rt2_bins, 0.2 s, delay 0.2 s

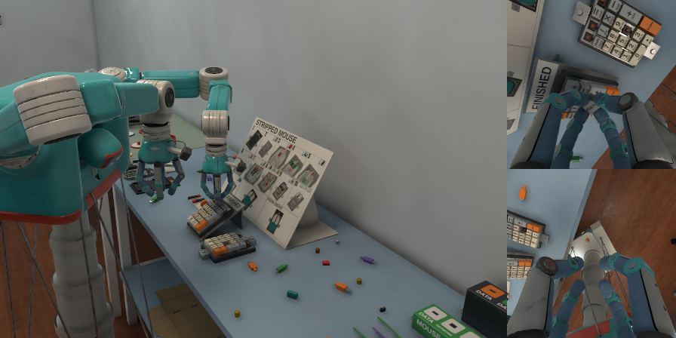R 336 -184 262, 1 -1 -100, -97 -24 -1, 29, tips 0 -21 123, 22 0 123, 0 21 123, -21 0 123. L 406 90 130, 0 0 -100, 28 -96 0, 12, tips 0 13 123, 13 0 123, 0 -13 123, -12 0 123. Base. Camera 660 -1132 702, -11 92 -37, 99 12 1

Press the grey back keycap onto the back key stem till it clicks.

0 128 128 128 128 128 128 196 128 128 128 128 128 128 128 128 128 128 128 128 153 109 112 128 128 154 255 128 128 128 128 128 128 128 128 128 128 128 128 128 128 128
